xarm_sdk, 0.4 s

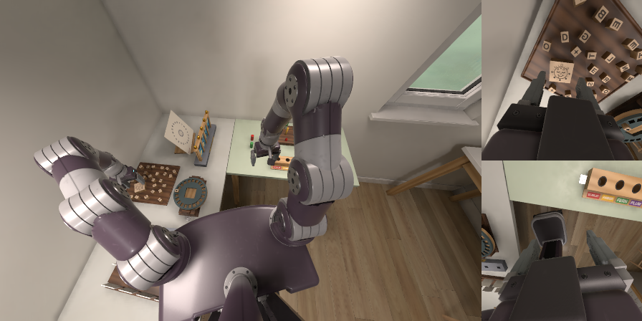R 357 -207 1009, 0 0 -100, 0 -100 0, 94. L 453 441 869, 0 0 -100, 7 -100 0, 62. Base. Camera 9 -14 1644, 50 -12 -86, -23 -97 0
right.set_servo_cartesian([357.4, -207.0, 1008.6, 180.0, 0.1, 0.0])
right.set_gripper_position(850)
left.set_servo_cartesian([453.2, 441.2, 869.3, 179.9, -0.1, 4.0])
left.set_gripper_position(561)
base.move(0.0, 0.0, 0.0)

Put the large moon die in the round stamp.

right.set_servo_cartesian([357.4, -207.2, 1008.4, 180.0, 0.1, 0.0])
left.set_servo_cartesian([453.1, 443.6, 862.9, 180.1, -0.7, 7.6])
base.move(0.0, 0.2, 0.0)
